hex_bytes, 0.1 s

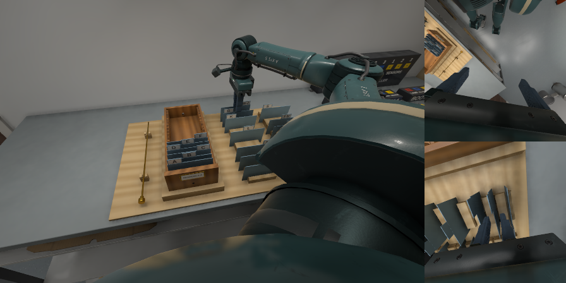R 97 390 593, 0 100 0, -20 0 98, 22. L -319 -16 -8, 0 100 0, -69 0 -72, 110. Base. Head -46 44. Camera 497, 0 70 72, 100 0 0

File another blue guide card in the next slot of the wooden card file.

80680387F8097FC817FFD800800800800800800000800800800800800
